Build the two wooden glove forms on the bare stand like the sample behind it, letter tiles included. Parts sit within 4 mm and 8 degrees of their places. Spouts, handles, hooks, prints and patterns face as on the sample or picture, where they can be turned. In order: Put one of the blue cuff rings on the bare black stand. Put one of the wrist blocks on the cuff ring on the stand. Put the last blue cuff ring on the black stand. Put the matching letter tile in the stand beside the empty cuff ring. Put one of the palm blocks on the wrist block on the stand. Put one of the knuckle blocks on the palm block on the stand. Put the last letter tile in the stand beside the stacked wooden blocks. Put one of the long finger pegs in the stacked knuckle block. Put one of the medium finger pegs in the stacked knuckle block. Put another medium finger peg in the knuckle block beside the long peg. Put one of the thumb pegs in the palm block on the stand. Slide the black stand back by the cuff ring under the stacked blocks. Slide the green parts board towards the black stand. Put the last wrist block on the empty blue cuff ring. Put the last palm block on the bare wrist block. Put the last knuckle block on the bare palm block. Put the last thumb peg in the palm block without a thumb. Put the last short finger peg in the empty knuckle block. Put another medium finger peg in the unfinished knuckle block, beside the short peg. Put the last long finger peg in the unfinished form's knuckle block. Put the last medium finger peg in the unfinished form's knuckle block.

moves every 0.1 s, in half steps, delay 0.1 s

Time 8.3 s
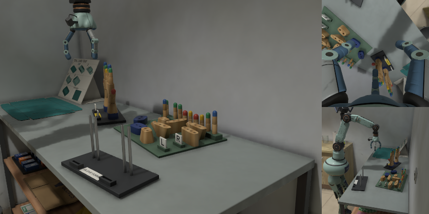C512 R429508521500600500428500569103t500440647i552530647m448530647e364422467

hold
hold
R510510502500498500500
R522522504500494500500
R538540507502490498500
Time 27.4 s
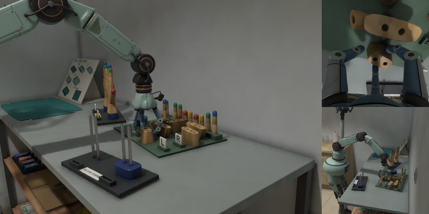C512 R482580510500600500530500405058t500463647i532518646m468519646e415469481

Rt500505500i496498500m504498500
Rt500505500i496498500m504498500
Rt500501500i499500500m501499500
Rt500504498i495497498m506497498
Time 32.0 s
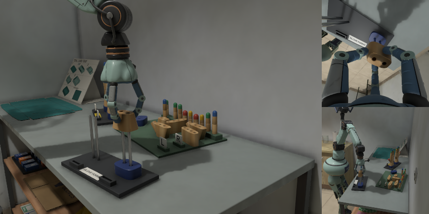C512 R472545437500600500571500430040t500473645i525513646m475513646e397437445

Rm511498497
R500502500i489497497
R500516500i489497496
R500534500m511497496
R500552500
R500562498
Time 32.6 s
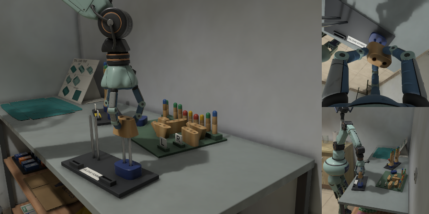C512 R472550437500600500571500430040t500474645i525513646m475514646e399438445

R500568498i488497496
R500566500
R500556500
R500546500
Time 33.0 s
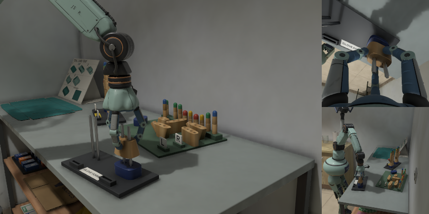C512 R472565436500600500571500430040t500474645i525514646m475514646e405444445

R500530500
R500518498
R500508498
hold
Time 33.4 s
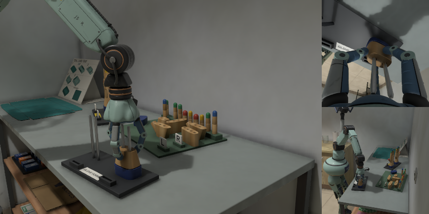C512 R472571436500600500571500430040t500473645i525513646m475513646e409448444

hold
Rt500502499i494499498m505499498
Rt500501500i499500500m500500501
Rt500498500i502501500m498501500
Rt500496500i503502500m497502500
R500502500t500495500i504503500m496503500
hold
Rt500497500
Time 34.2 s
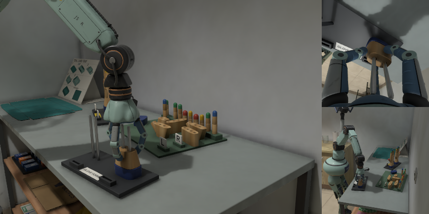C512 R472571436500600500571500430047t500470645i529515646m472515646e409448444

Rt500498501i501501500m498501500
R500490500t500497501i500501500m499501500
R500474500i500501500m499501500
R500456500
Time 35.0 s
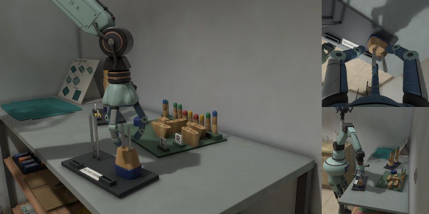C512 R472558436501600500571500430054t500465646i530517646m469517646e403442445

R500430504
R501446528500504500500t500488500i511507500m489507500
R503476568498508498500t500476500i521512500m479513500
R504500596498512496500t500477500i520512500
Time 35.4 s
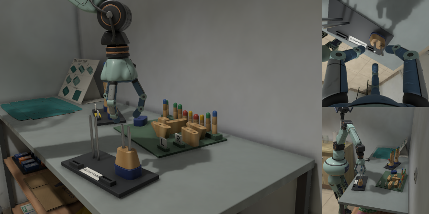C512 R472545437501600500571500429055t500465646i531517646m469517646e397436446

R504514608500512496500
R504522608500512496500
R504526606500512496500i502501500m498501500
R504526608500514496500
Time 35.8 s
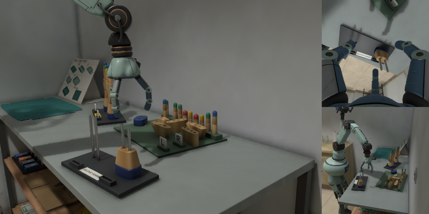C512 R473546461504600499564497423102t500440647i551530646m449530646e397437456

R504526610500514496500
R504524608502512496500
R504524608502512494500
R504524606500512494500
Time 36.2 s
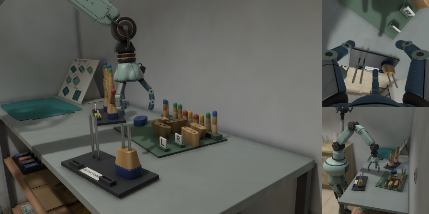C512 R474551485506600498555495417104t500440647i552530647m448530647e399442467

R504526606500512496500
R504526608502512496500
R504526608502512494500
R504524608502512494500
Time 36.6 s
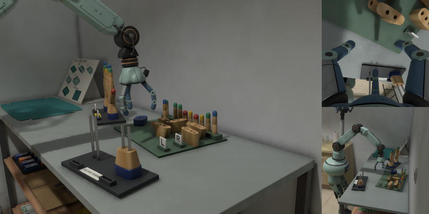C512 R475557509510599497547493412104t500440647i552530647m448530647e402449478

R504524608502512494500
R504526608502512496500
R504526606502512496500
R504524606502512494500
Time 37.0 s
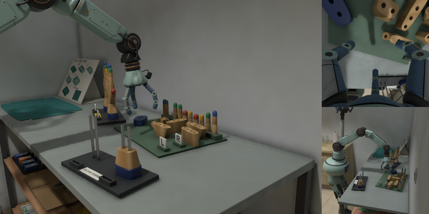C512 R476562532513599496538491408104t500440647i552530647m448530647e404460491

R502524606502512494500
R502526598502510494500
R504524582502508496500
R505520552502506498500
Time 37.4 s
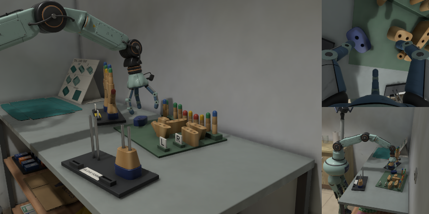C512 R476568555516599495529491405104t500440647i552530647m448530647e404478504

R504520524
R504514506
R502506500500500498500
hold
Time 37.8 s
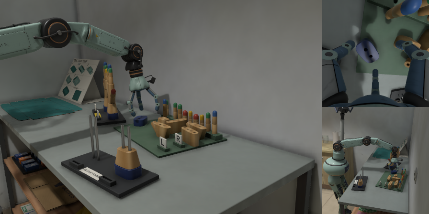C512 R477572562517599495527491404104t500440647i552530647m448530647e405488508

hold
hold
hold
R502512500
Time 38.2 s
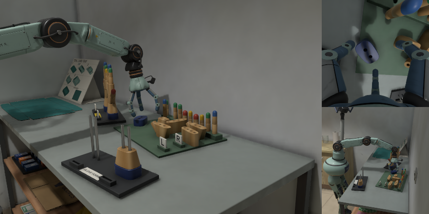C512 R477572562517598495526491404104t500440647i552530647m448530647e405488508

R504524500
R506532500
R506532500
R504526498
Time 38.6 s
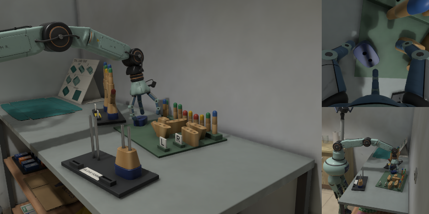C512 R478576562517598495526491404104t500440647i552530647m448530647e406491508

R502514498
R502508500
hold
R500500500
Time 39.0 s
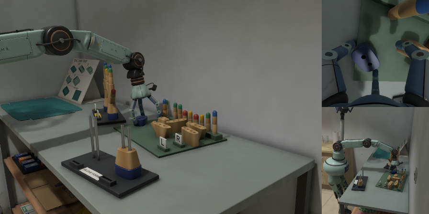C512 R479580562517598495526491404104t500440647i552530647m448530647e406494508

Rt500507500i495497500m505497500
Ri491495500m509495500
Ri496497500m504497500
Rt500501500i496497500m504497500
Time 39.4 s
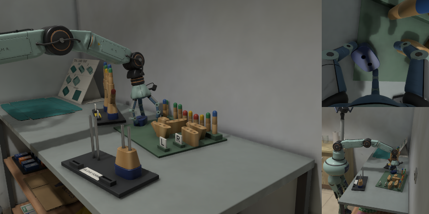C512 R479580562517598495526491404092t500446647i547527647m454527646e406494508

Rt500496500i499500500m501499500
Rt500499500i495497500m505497500
Rt500504500i491495499m510494499
Rt500510500i486492499m514492499
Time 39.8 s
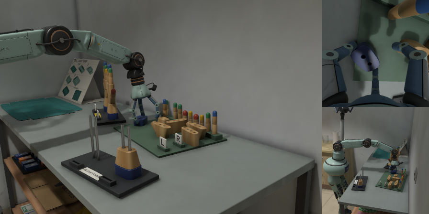C512 R479580562517598495526491404089t500444647i543525647m456526647e406494508

Rt500510500
Rt500513499i490495498m511490498
Rt500510499i497498499m507490498
Rt500507499i502501500m503490499
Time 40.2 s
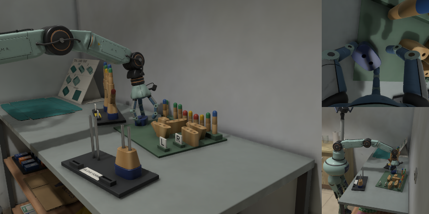C512 R479580562517598495526491404074t500447647i530518645m462527646e406494508

Rt500505500i505503502m502491500
R500496500t500504500i506504502m501493500
R500484500t500504500i505503501
R498468498t500503500i504502500m502495499
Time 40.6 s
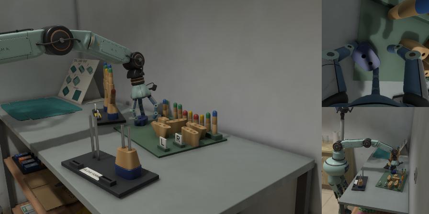C512 R479580562517598495526491404079t500446646i535520646m458526647e406494508

R496448486500496500500m502496500
R491434470500490502500m503495500
R483432444500484502500t500506500i498499500m507493499
R477440420500476502500t500508500i495497500m509492499
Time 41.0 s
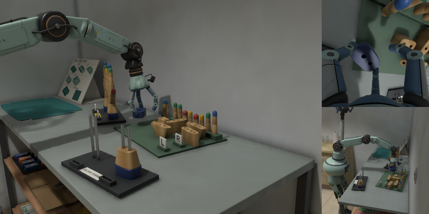C512 R477568557517598496532491406082t500446646i538522646m457526647e405483506

R472452408500472504500i494497499m510491498
R470464403498470504500i497498499m508492499
R470470401498468502500t500506500i501500500m505492499
R468470399500468502500t500505500i503502501m503493500
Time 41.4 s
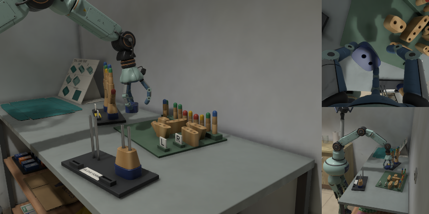C512 R471558537517599500551491415077t500446647i533519646m459526647e400458493

R468472399500470504500t500504500i504502501m502494500
R470472399498470502500t500503500i504502500m502495500
R470472401498470502500i503502500
R470472401500468502500
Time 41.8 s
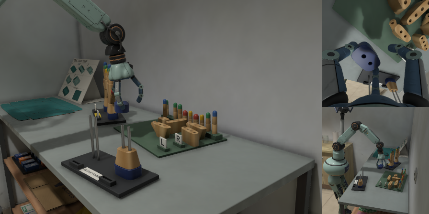C512 R465552515516599504570492429081t500446647i537521646m458526647e393442479

R470472399500468502500t500506500i498499500m507493499
R470472399498468500500t500508499i495497499m509491498
R470472401498468500500t500509499i494496499m510491498
R472472402500470500500i496498499m508491498
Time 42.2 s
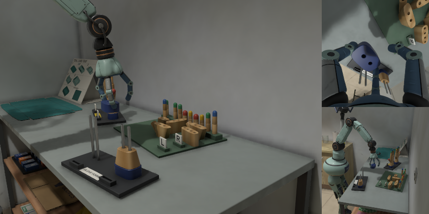C512 R458546493515599508585491448079t500446647i535520646m459526647e385431467

R472474404500470500500t500506500i500501500m505492499
R472474406500470500500t500505500i503502500m503492499
R477480422500474500500t500504500i504502501m503494500
R483490442498480500500t500503500i504502501m502495500
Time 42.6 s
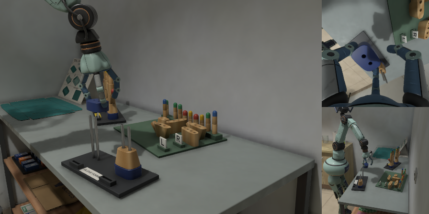C512 R452540472513598512594491468079t500446646i534520646m458526646e376425456

R491504468i503502501
R498512488
R500510498t500504500m505495500
R500504500500500500500t500505500i498499499m507493499
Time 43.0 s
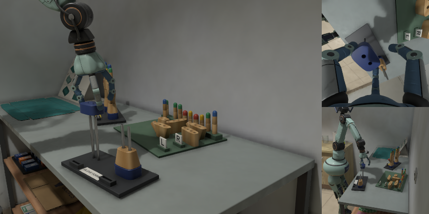C512 R450541466513598512596491475082t500446646i537522647m457526647e375424454

Rt500506500i497498499m508492499
hold
Rm506493499
Ri500500501m505493499
Rt500505500i502501500m504494499
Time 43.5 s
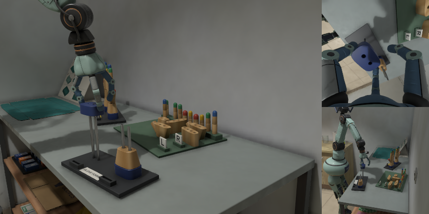C512 R450541466513598512596491475080t500446647i535521646m458525647e375424454

Rt500504500m503495499
Rt500503500i503501500m503496500
R500502500500502500500t500504500m503495500
R502508498500504500500t500505500i499500500m505494499
R502512498500504500500t500507500i496498500m508492499
R500512498t500508500i495497500m509491499
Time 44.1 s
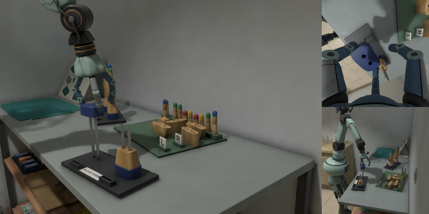C512 R450543466513598512596491473081t500446647i537521646m458526647e375424454

R498510500
R498510500t500506500i499500500m506492499
Rt500505500i502501500m504493499
Rt500504500i504502500m503494500
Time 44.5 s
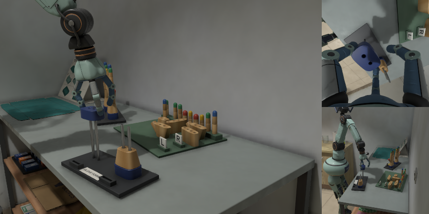C512 R450545466513598512596491473078t500446647i533519646m459526647e377425454

Ri504502500m502495500
Rt500503500
R500502500t500504500i501501500m504495499
R500514500498500502500t500506500i498499500m507493499
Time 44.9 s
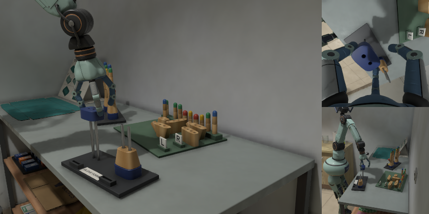C512 R450545466513598512596491473081t500446647i537521646m458526647e377425454

R500530500496500504500t500507500i496498500m509492499
R502544500490500508500
R504552502484500514500i498499500m507492499
R504556504482500518500t500506500i501501500m504493499
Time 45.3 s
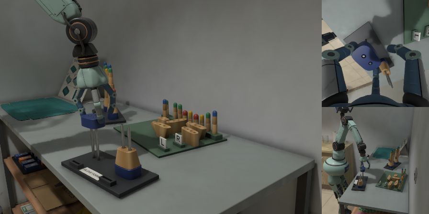C512 R450552466508599507596494473078t500446647i534520646m460526647e382427455

R504560502480500520500t500505500i503502500m502494499
R504562502478500520500t500504500
R504564502480500520500i503502500m502495500
R504562502484500516500
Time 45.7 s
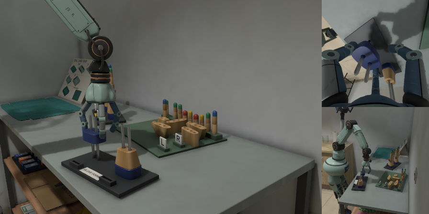C512 R450566466493599492596505473081t500446647i536521646m458525647e396437461

R502560500486500512500t500505500i500499500m504494500
R502548500t500508500i497498500m507493499
R502536500t500510499i495497499m509492498
R500524500t500509499
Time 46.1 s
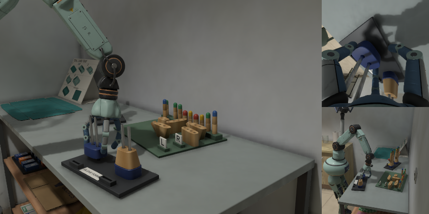C512 R450578466485598484595510472080t500445647i536521646m459525647e406448465

R500516500t500508499i498499499m506493499
R502508500t500506500i502501501m504493500
Rt500505500i503502501m503494500
Ri504502501m502496500
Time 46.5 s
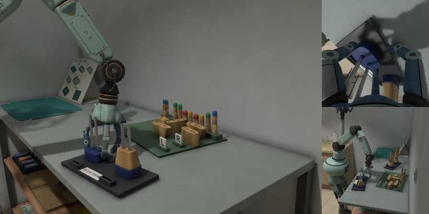C512 R450581466485598484595510472079t500445646i534519646m459525647e408450466

Rt500505500i503502500
Rt500503500m502497500
Rt500501500i499500500m501499500
Rt500499500i499499500m499500500
Rt500497500i501500500m497501500
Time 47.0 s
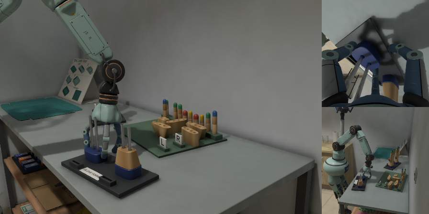C512 R450581466485598484596510472082t500444646i537521646m458525647e408450466

Rt500495500i504502500m495502500
Rt500492500i514508500m491505500
Rt500496500m493504500
Rt500502500i510506500m496502500
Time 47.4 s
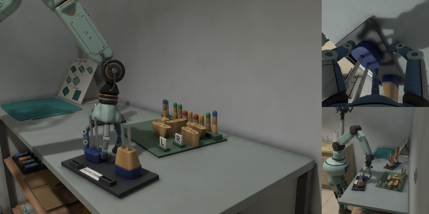C512 R451581466486598484596510472091t500439646i540523646m453527647e408450466

hold
Rt500504500
R500498500
R500484500
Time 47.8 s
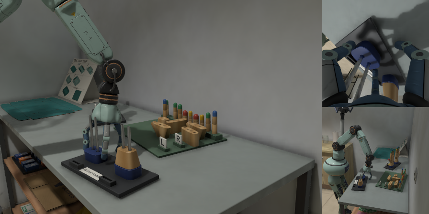C512 R451581466485598484596510472100t500441646i550529646m449529647e408450466

R502466502
R504448504
R504434506
R504428506
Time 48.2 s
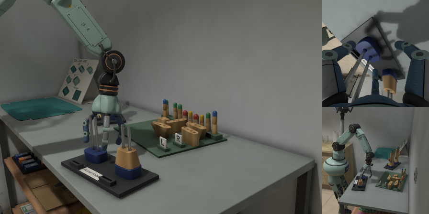C512 R451572467486598484596510472100t500442646i550529646m449529647e405446465

R506430506
R506430506
R506428506
R504428504
